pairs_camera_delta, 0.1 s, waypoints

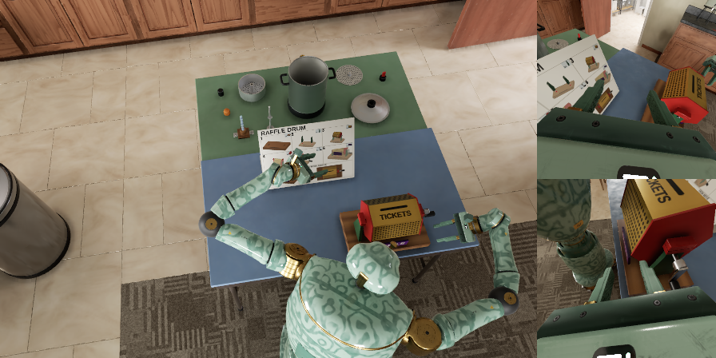R 663 211 1672, -81 28 52, -13 -94 32, 46. L 194 -59 1668, 80 -21 57, 50 75 -43, 76. Base. Camera 1758, -4 -49 -87

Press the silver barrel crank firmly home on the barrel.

R: position x=+11 y=-13 z=+18 rotation rx=+5.8 ry=+4.1 rz=-0.6 | L: position x=+0 y=+0 z=+0 | base forward=+0 left=+0 turn_left=+0.0
